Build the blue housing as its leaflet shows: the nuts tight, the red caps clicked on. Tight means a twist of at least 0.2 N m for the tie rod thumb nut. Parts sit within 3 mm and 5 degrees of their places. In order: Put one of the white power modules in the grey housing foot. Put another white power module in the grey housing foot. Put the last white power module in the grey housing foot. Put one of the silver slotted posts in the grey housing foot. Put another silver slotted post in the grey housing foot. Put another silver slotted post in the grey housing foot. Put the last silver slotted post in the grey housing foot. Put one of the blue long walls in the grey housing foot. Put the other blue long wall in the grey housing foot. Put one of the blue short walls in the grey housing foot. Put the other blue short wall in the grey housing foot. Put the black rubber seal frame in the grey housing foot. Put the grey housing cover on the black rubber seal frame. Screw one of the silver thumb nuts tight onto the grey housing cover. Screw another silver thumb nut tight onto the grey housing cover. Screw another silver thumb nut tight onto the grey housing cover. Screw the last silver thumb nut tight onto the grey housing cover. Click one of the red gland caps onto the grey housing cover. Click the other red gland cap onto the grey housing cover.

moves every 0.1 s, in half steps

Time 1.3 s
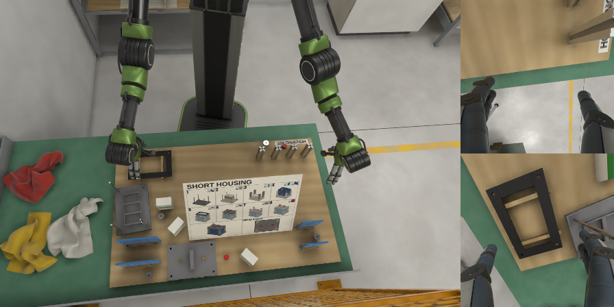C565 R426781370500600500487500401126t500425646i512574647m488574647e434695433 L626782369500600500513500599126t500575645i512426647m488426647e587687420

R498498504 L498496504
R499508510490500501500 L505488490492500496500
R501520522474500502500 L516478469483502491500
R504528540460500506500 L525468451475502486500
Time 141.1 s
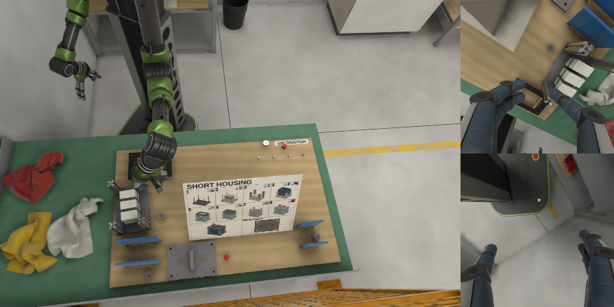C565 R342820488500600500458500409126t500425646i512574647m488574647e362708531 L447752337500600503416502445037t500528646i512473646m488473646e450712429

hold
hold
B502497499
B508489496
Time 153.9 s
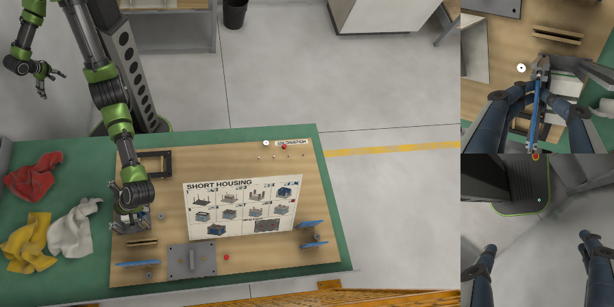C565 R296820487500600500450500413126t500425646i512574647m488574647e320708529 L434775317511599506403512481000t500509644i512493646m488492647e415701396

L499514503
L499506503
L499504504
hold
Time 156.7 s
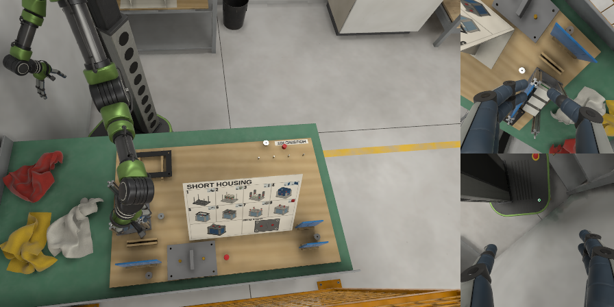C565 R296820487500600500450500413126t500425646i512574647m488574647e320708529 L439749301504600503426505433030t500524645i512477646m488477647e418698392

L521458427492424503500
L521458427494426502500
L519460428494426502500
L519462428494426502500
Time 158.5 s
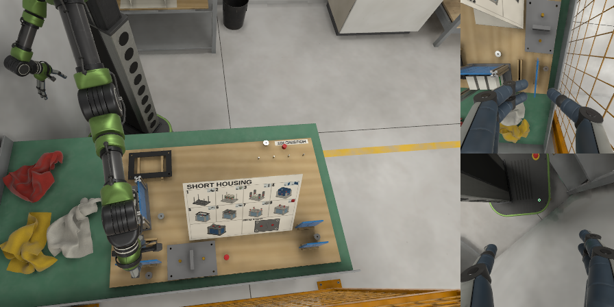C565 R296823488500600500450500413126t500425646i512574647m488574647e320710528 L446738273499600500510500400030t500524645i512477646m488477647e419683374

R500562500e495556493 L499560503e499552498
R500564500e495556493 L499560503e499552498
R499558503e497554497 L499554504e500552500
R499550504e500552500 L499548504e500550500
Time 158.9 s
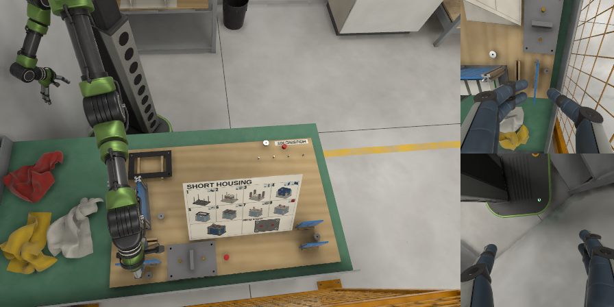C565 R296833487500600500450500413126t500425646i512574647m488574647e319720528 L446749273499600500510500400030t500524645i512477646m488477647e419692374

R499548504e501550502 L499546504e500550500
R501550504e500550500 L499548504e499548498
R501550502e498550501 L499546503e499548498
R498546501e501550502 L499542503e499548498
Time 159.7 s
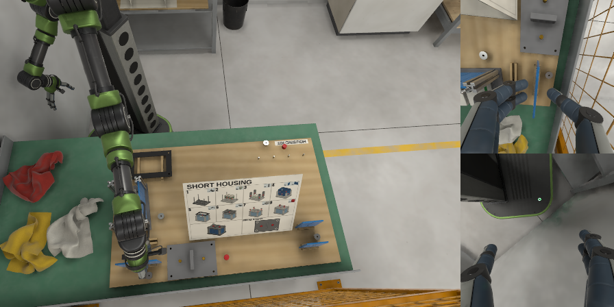C565 R296846487500600500450500413126t500425646i512574647m488574647e320734529 L446762273499600500510500400030t500524645i512477646m488477647e419707374

hold
hold
hold
L501506502499500498500
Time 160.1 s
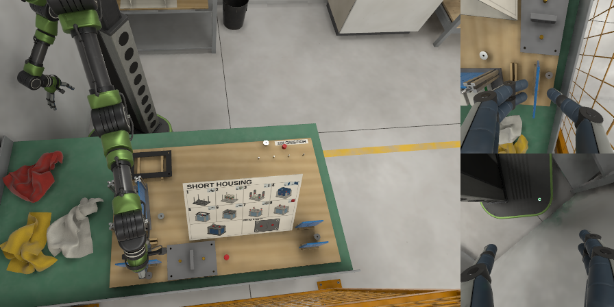C565 R296846487500600500450500413126t500425646i512574647m488574647e320734529 L446762273499600500510500400030t500524645i512477646m488477647e419707374

L501514502
L501526502
L499530503
L499528503
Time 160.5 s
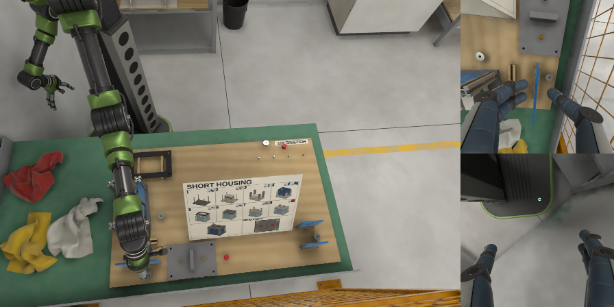C565 R296846487500600500450500413126t500425646i512574647m488574647e320734529 L446767273500600500510500400030t500524645i512477646m488477647e419707374

L499520503
hold
hold
hold
hold
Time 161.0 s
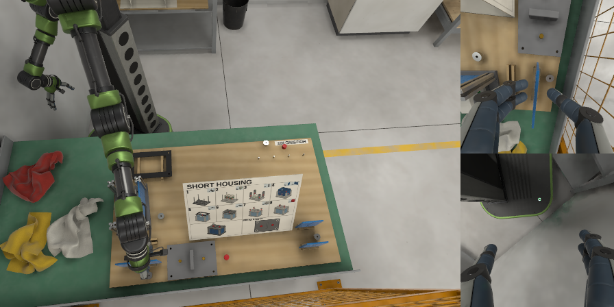C565 R296846487500600500450500413126t500425646i512574647m488574647e320734529 L446769273500600500510500400030t500524645i512477646m488477647e419707373

hold
L499512503502500499500t500495500i500505500m500506500
L499528503
L497540503i500505500m500506500
L499544503t500495500i500505500m500506500
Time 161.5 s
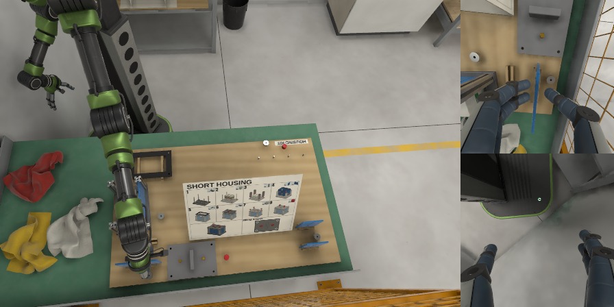C565 R296846487500600500450500413126t500425646i512574647m488574647e320734529 L446773273500600501510501400021t500520645i512482646m488482647e419706372

L499538503i500505500m500506500
L499530504t500495500i500505500m500506499
L499520504t500495500i500505500m500506499
L499512504t500495500i500505500m500506500
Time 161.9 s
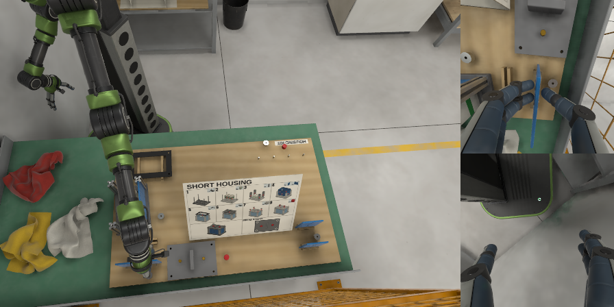C565 R296846487500600500450500413126t500425646i512574647m488574647e320734529 L446779273500600501510501400009t500514645i512487647m488489646e419704371

Lt500495500i500505500
L499500503t500495500i500505500m500505500
Lt500501500i500505500m500500499
Lt500494497i500504498m500506497
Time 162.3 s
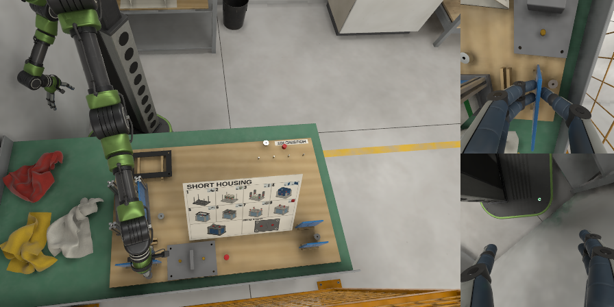C565 R296846487500600500450500413126t500425646i512574647m488574647e320734529 L446780273501600500510500400003t500512646i512491647m488492647e419704371

Lt500482491i500512494m500514493
Lt500472484i500519489m500522489
Lt500471482i500522488m500524488
Lm500524487
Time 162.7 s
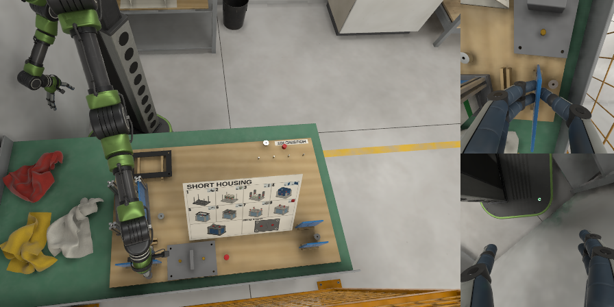C565 R296846487500600500450500413126t500425646i512574647m488574647e320734529 L446780273500600501510501400000t500509644i512493646m488493646e419704371

Li500522488
Lt500473483
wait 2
L499462503
L495428504498504501500
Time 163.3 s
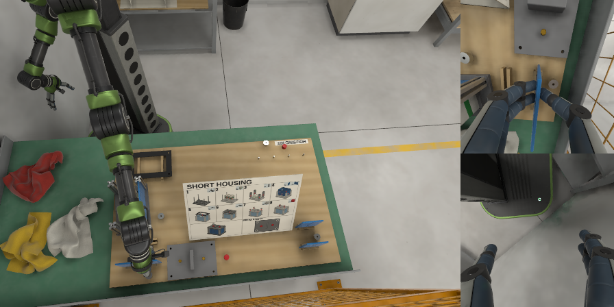C565 R296846487500600500450500413126t500425646i512574647m488574647e320734529 L446779273500600501510501400000t500509644i512493646m488493646e419704371

L473400507498518501500
L447394512500538500500
L420400519502554499500
L405406520502566499500
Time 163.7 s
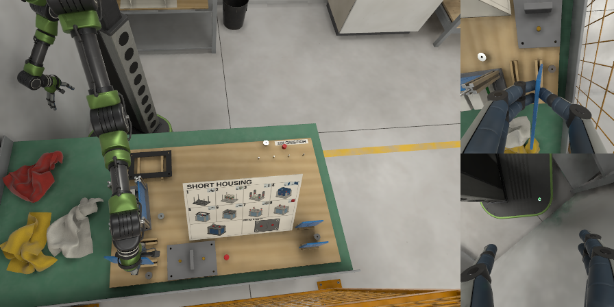C565 R296846487500600500450500413126t500425646i512574647m488574647e320734529 L439762274501600500492500400000t500509644i512492646m488492646e416710375

L393418522503570501500
L388426520503574501500
L383434521504574501500
L383438521504574501500
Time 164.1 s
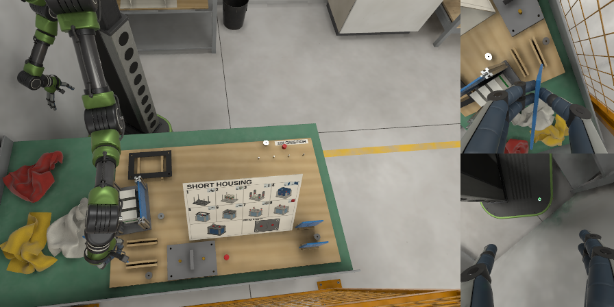C565 R296846487500600500450500413126t500425646i512574647m488574647e320734529 L420750278502600501452502412000t500509644i512492646m488492646e411712376

L380440520506574500500
L382442520506572500500
L392446518506566500500
L402452517506558500500
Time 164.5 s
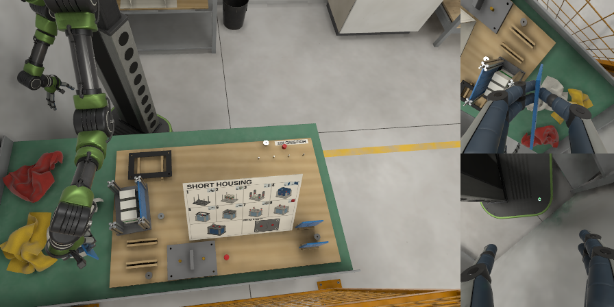C565 R296846487500600500450500413126t500425646i512574647m488574647e320734529 L401740281504600503420505440000t500509644i512492646m488492646e405709372

L420460515506550500500
L434468512506540500500
L461478509504524501500t500474484i500523487
hold
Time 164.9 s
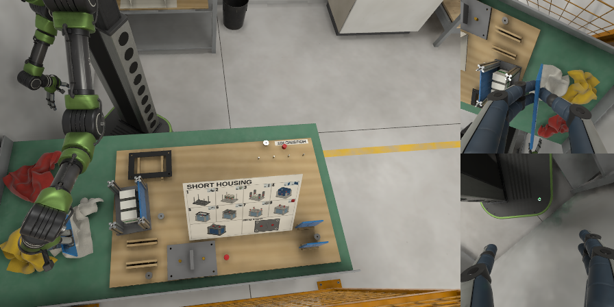C565 R296846487500600500450500413126t500425646i512574647m488574647e320734529 L389735283505600505408507462000t500509644i512492646m488492646e400705369

L495494504
hold
hold
B499501499
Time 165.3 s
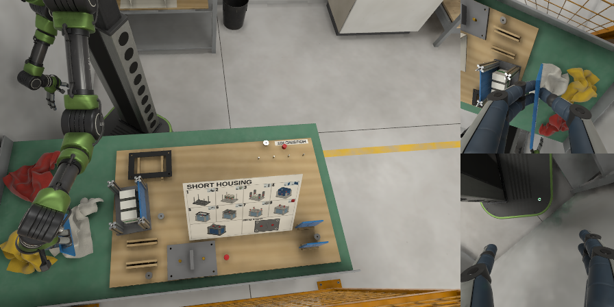C565 R296846487500600500450500413126t500425646i512574647m488574647e320734529 L388735283505600505407507463000t500509644i512493646m488492646e400705368

B495506498
B488514496
B481522493
B475528491
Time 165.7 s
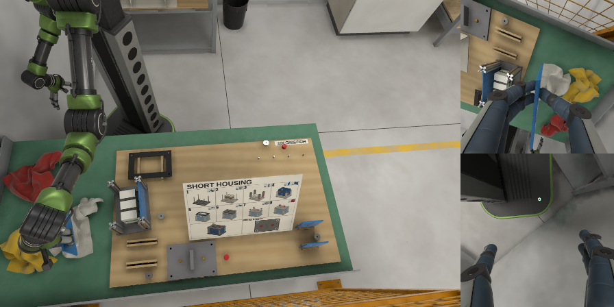C565 R301846489501600500449500414126t500425646i512574647m488574647e327734531 L391734283506600505407507464000t500509644i512493646m488492646e405705369

B470535489
B466540487
B462545486
B458548485
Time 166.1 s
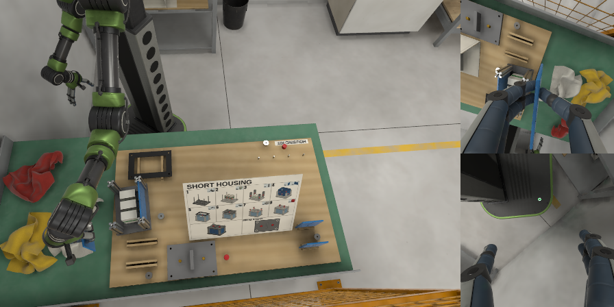C565 R323846496500600500446500416126t500425646i512574647m488574647e350734536 L406734287505600505406507468000t500509644i512493646m488492646e422705372

B456552483
B455554482
B454555483
B454554483
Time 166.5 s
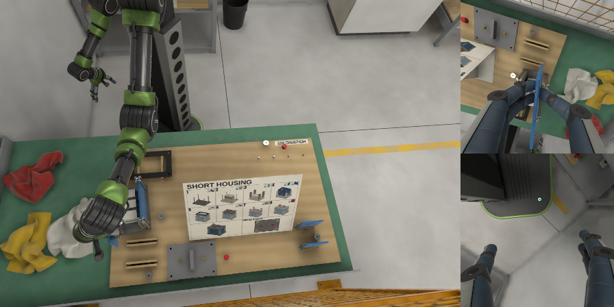C565 R353846502500600500442500419126t500425646i512574647m488574647e381734541 L425734290505600505404507472000t500509644i512493646m488492646e445705374

B455553483
B457550484
B460546485
B464542487
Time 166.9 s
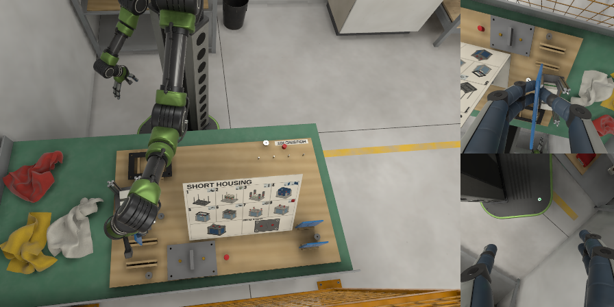C565 R381846508500600500438500421126t500425646i512574647m488574647e411734545 L443735291505600504403506477000t500509644i512493646m488492646e467705375

B468537488
B473532490
Lt500475485i500524486m500525486 B479525492
B485518494
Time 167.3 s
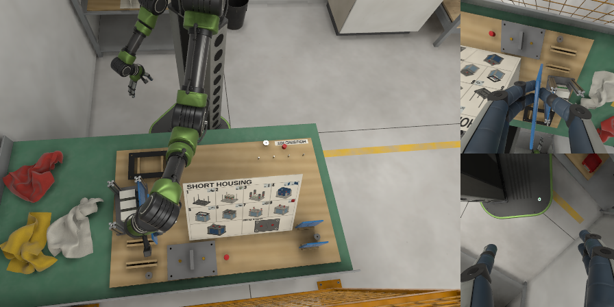C565 R400846510500600500436500423126t500425646i512574647m488574647e431734546 L455734292506600504402506480000t500509644i512493646m488493646e481705375

B491510497
hold
hold
hold
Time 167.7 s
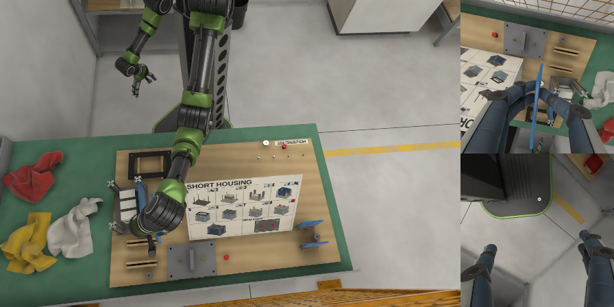C565 R403846510500600500435500424126t500425646i512574647m488574647e435734546 L458734292506600504402506481000t500509644i512493646m488493646e484705375

hold
hold
hold
hold
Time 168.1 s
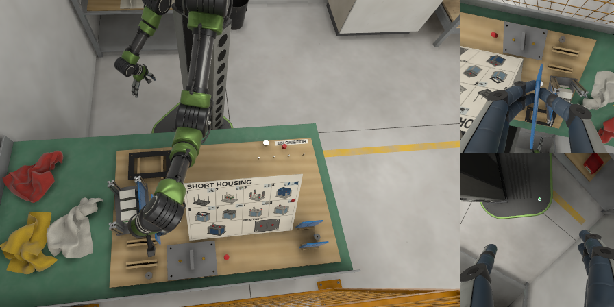C565 R403846510500600500435500424126t500425646i512574647m488574647e434734547 L457735292506600504402506481000t500509644i512493646m488493646e484705375

hold
hold
L466496517
L434496530498500501500
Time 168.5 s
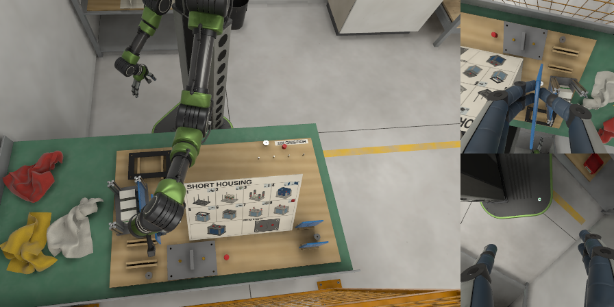C565 R403846510500600500435500424126t500425646i512574647m488574647e434734547 L456735293506600504402506480000t500509644i512493646m488493646e484705375

L403494543
L388494550499498503500
L381494553
L381496553
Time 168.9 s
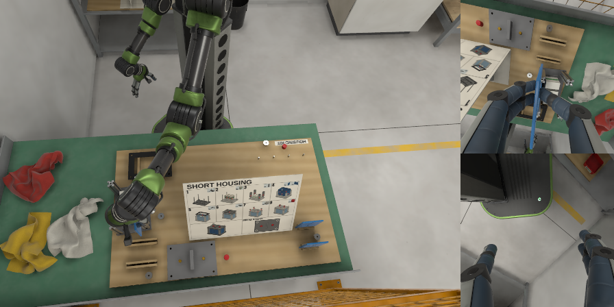C565 R403846510500600500435500424126t500425646i512574647m488574647e434734547 L438734300505600504402505480000t500509644i512493646m488493646e475708379

L381498553
L383502550500500500500
L393510547
L408518540502500499500
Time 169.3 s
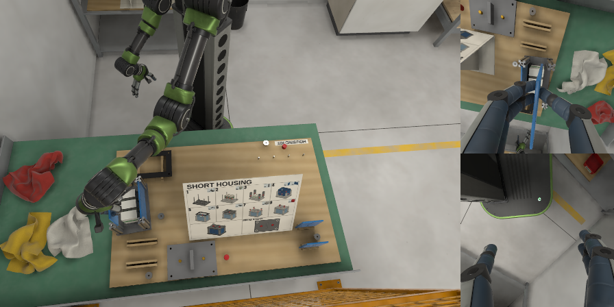C565 R403846510500600500435500424126t500425646i512574647m488574647e434734547 L418735308505600504402506480000t500509644i512493646m488493646e466709383

L436528529
L462534519
L484532509
L496522505
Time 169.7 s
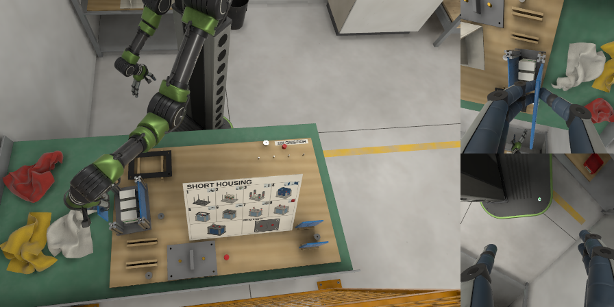C565 R403846511500600500435500424126t500425646i512574647m488574647e434734547 L409740312506600505402507480000t500509644i512493646m488493646e462709386

hold
hold
L502498503
hold
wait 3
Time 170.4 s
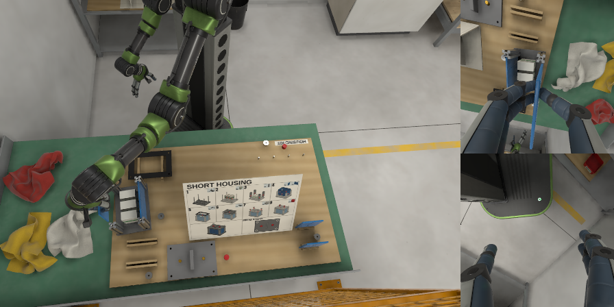C565 R403846511500600500435500424126t500425646i512574647m488574647e434734547 L409742312505600504402506480000t500509644i512493646m488493646e462710386

hold
L503498501t500475486
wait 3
L502502503501500497500
L502506503502502495500
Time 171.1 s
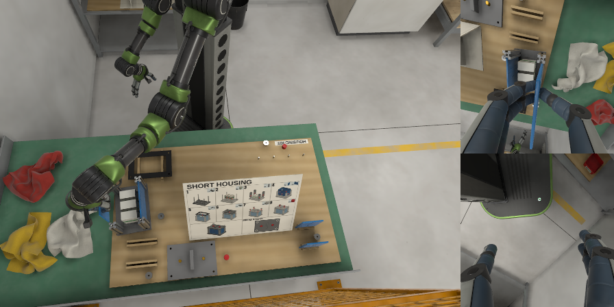C565 R403846511500600500435500424126t500425646i512574647m488574647e434734547 L409743312506600505402507480000t500509644i512493646m488493646e462710386

L500514504501502493500
L500520504502502495500
L500520504
L502516503
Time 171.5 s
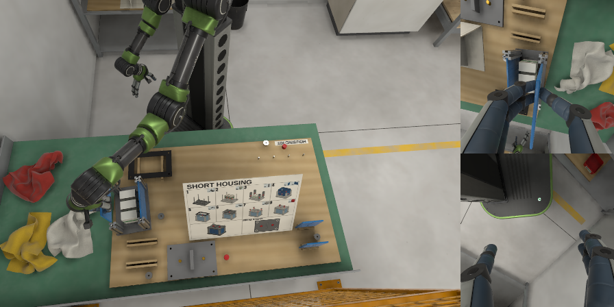C565 R403846511500600500435500424126t500425646i512574647m488574647e434734547 L409746312509599505402510481000t500509644i512493646m488493646e462710386

L501510502
L501506502
hold
hold
hold
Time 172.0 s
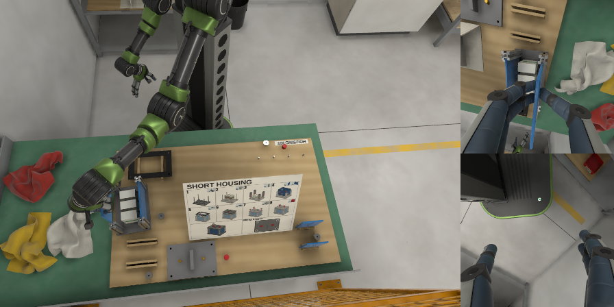C565 R403846511500600500435500424126t500425646i512574647m488574647e434734547 L409748312509599505402510481000t500509644i512493646m488493646e462710387

hold
L500498504
L500500504498500501500
L499502503
L501504502
L501506502
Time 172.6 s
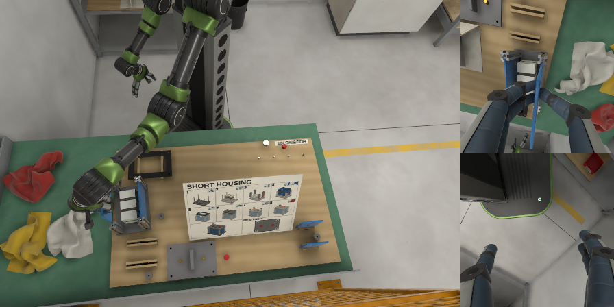C565 R403846511500600500435500424126t500425646i512574647m488574647e434734547 L409748312509600505402510481000t500509644i512493646m488493646e462710387

L502506503
L502506503
L501504502t500476487i500525485
L501502502
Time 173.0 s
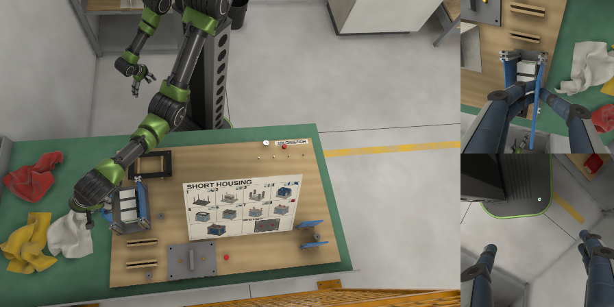C565 R403846511500600500435500424126t500425646i512574647m488574647e434734547 L409749312509599505402510481000t500509644i512493646m488493646e462711387

hold
hold
L499510503
L499526503
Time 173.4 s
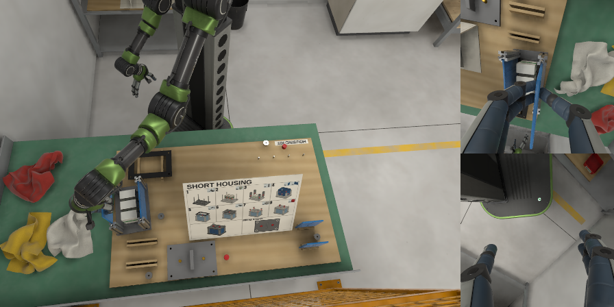C565 R403846511500600500435500424126t500425646i512574647m488574647e434734547 L409751312509600505402510481000t500509644i512493646m488493646e462711387

L502556503
L502580503
L502594503
L501594502
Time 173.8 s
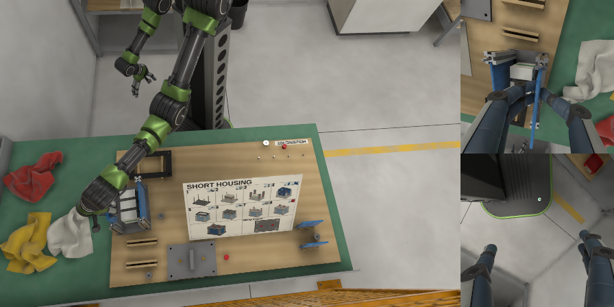C565 R403846511500600500435500424126t500425646i512574647m488574647e434734547 L409765312509599505402510481000t500509644i512493646m488493646e463712389

L501578502
L501558502
L501534502
L502520503
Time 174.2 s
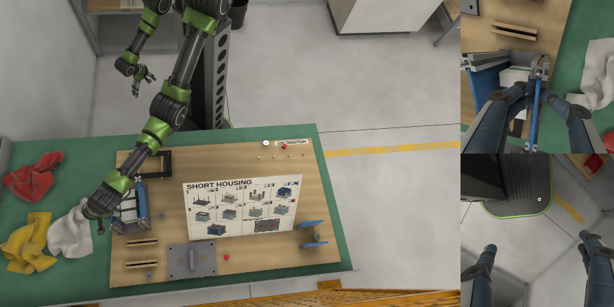C565 R403846510500600500435500424126t500425646i512574647m488574647e434734547 L409775312509599505402510481000t500509644i512493646m488493646e463713389

L502510503
hold
L499500503
hold
hold
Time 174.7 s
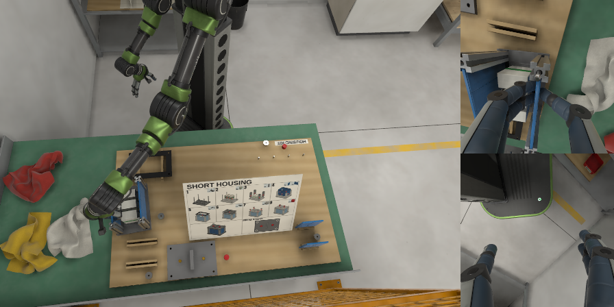C565 R403846511500600500435500424126t500425646i512574647m488574647e434734547 L409776312509599505402510481000t500509644i512493646m488493646e463713389

L501498502
hold
Lt500481491i500519490m500520490
Lt500493497i500507497m500507497
Lt500501500i500499500m500499500
Lt500502500i500498500m500498500
Lt500503500i500497500m500497500
Lt500504499i500497499m500496499
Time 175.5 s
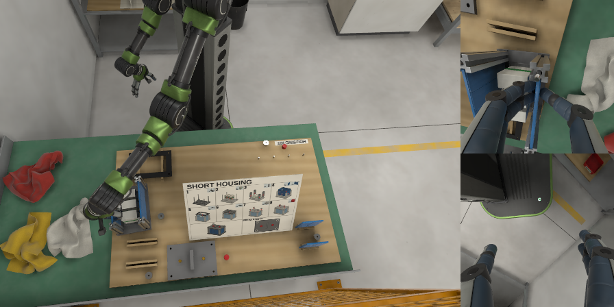C565 R403846511500600500435500424126t500425646i512574647m488574647e434734547 L409776312509599505402510481005t500512645i512490646m488490647e463713389

Lt500513500i500487500m500487500
Lt500510501m500488500
Lt500507501
hold
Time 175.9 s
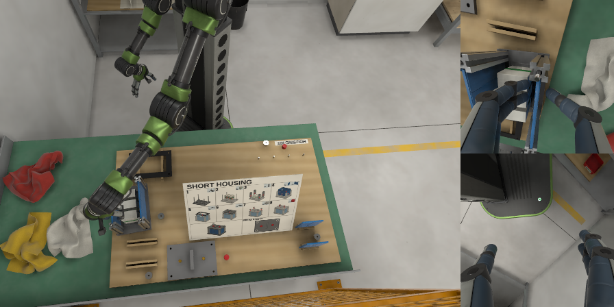C565 R403846511500600500435500424126t500425646i512574647m488574647e434734547 L409776312509599505402510481027t500523645i512479646m488479647e463713389

hold
hold
L501492502
L501462502
L505426502
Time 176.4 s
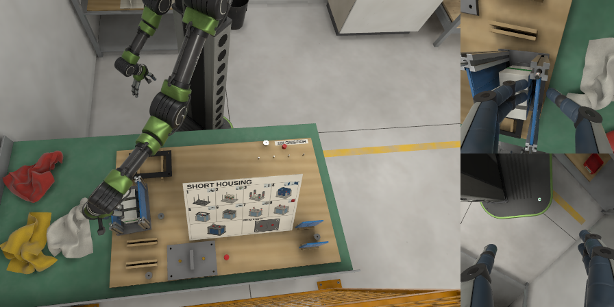C565 R403846510500600500435500424126t500425646i512574647m488574647e434734547 L409773312509600505402510481029t500523645i512477646m488477647e463713389

L523404501498496501500
L547402499497490502500
L585426496497480504500
L612450492496474505500
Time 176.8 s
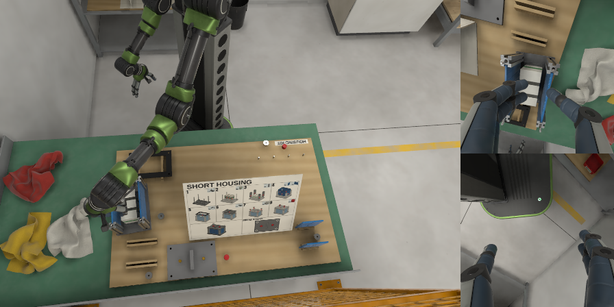C565 R403846511500600500435500424126t500425646i512574647m488574647e434734547 L418758311507600503404507474029t500523645i512477646m488477647e467716391

L632474490496472505500
L638484489496470505500
L638490489497470504500
L636492490497470504500
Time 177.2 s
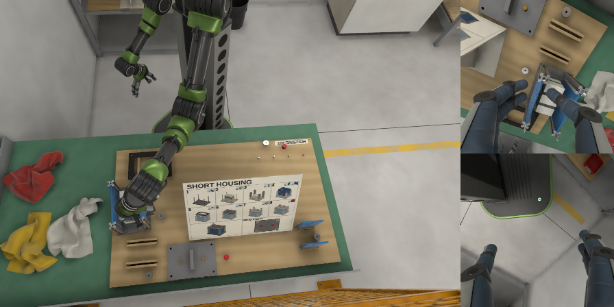C565 R403846511500600500435500424126t500425646i512574647m488574647e434734547 L442755309503600501410503457029t500523645i512477646m488477647e478723395

L636492490497470504500
L636492490498470501500
L637494491498470501500
L637494494498470501500
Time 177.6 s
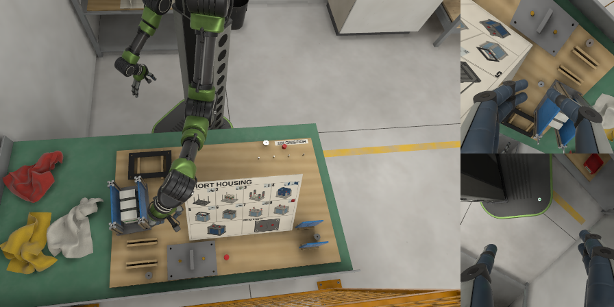C565 R403846511500600500435500424126t500425646i512574647m488574647e434734547 L465754307501600501419501441029t500523645i512477646m488477647e488726398

L637498498498468501500
L639498502500468500500
L638500505499468498500
L637502507499468498500
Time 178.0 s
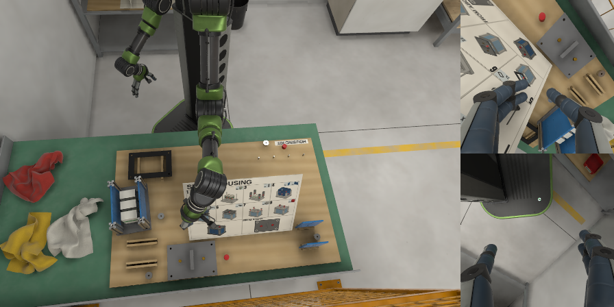C565 R403846510500600500435500424126t500425646i512574647m488574647e434734547 L487754307500600500430500429029t500523645i512477646m488477647e497728400

L636504508500468500500
L636502508500470500500
L636502506500470500500
L638500505499470498500
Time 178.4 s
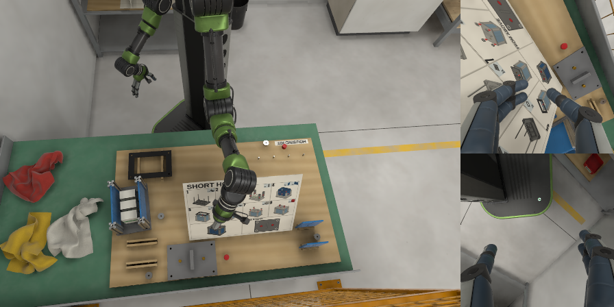C565 R403846510500600500435500424126t500425646i512574647m488574647e434734547 L513755307500600500446500416029t500523645i512477646m488477647e504728402

L638500505499468498500
L636500506499468498500
L636500506499468498500
L636500506499468498500
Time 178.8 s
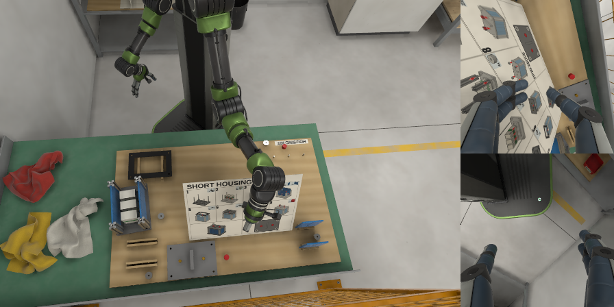C565 R403846510500600500435500424126t500425646i512574647m488574647e434734547 L537756308500600500464500407029t500523645i512477646m488477647e513727401

L636500506500468500500
L636500506500468500500
L636500506499468498500
L636502506499470498500
